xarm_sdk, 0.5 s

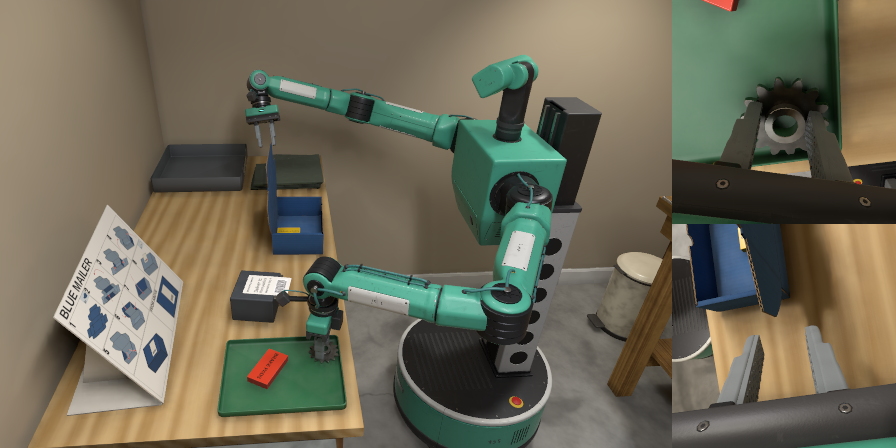R 762 -300 236, -12 50 -85, 99 -2 -15, 35. L 610 455 22, 0 0 -100, -32 -95 0, 36. Base. Camera 663 1304 880, -8 -85 -52, -100 8 2
right.set_servo_cartesian([762.1, -300.0, 235.8, -169.9, -29.8, 84.1])
right.set_gripper_position(271)
left.set_servo_cartesian([609.8, 455.1, 22.0, 179.8, -0.1, -18.4])
left.set_gripper_position(280)
base.move(0.0, 0.0, 0.0)

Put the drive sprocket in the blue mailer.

right.set_servo_cartesian([762.0, -300.1, 235.8, -169.9, -29.8, 84.1])
left.set_servo_cartesian([609.6, 454.9, 26.3, 180.2, -0.2, -18.4])
left.set_gripper_position(198)
base.move(0.1, -0.1, 0.0)
